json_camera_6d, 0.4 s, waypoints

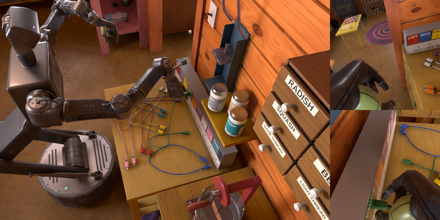R 108 -85 1368, 48 19 86, 17 94 -31, 12, tips 14 29 124, 15 67 125, 7 45 67, -10 40 60, -22 41 54. L -281 -368 1414, 17 83 53, -87 38 -32, 12, tips 15 -27 125, 15 -65 125, 6 -44 74, -10 -40 66, -21 -39 59. Base. Camera 1125, 1 -62 -78
{"right": {"position": [0.108, -0.085, 1.368], "rotation": [0.861, -0.290, -0.417, 0.168, 0.937, -0.305], "gripper": 0.012, "thumb": [0.014, 0.029, 0.124], "index": [0.015, 0.067, 0.125], "middle": [0.007, 0.045, 0.067], "ring": [-0.010, 0.040, 0.060], "little": [-0.022, 0.041, 0.054]}, "left": {"position": [-0.281, -0.368, 1.414], "rotation": [0.469, 0.401, -0.787, -0.866, 0.383, -0.320], "gripper": 0.012, "thumb": [0.015, -0.027, 0.125], "index": [0.015, -0.065, 0.125], "middle": [0.006, -0.044, 0.074], "ring": [-0.010, -0.040, 0.066], "little": [-0.021, -0.039, 0.059]}, "base": [0.000, 0.000, 0.000]}

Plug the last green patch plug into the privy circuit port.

{"right": {"position": [0.107, -0.085, 1.366], "rotation": [0.861, -0.290, -0.418, 0.168, 0.937, -0.305], "gripper": 0.012, "thumb": [0.014, 0.028, 0.124], "index": [0.015, 0.066, 0.125], "middle": [0.007, 0.044, 0.073], "ring": [-0.010, 0.040, 0.065], "little": [-0.021, 0.040, 0.059]}, "left": {"position": [-0.281, -0.368, 1.414], "rotation": [0.469, 0.402, -0.786, -0.866, 0.383, -0.321], "gripper": 0.012, "thumb": [0.015, -0.027, 0.125], "index": [0.015, -0.065, 0.125], "middle": [0.006, -0.044, 0.074], "ring": [-0.010, -0.040, 0.066], "little": [-0.021, -0.039, 0.059]}, "base": [0.000, 0.000, 0.000]}
